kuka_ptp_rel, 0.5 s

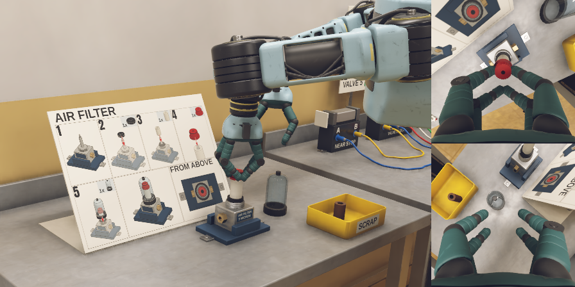R joints 68 89 -88 132 -83 61 -147, 324 -233 173, -3 41 -91, 100 8 0, 47, tips 18 -31 131, 19 32 131, -19 31 131, -19 -31 131. L joints 80 16 -99 104 -102 81 -71, 371 -14 142, 0 0 -100, -94 -34 0, 20, tips 19 18 130, 19 -18 131, -19 -5 126, -19 6 127. Torso joints 830. Base. Camera 190 1329 585, 17 -95 -27, -98 -19 6

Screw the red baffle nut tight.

R: GRIP(47.4)
L: PTP_REL {A1 2.56, A2 -2.94, A3 -2.08, A4 -5.29, A5 3.12, A6 -2.14, A7 -63.40}
L: GRIP(4.9)
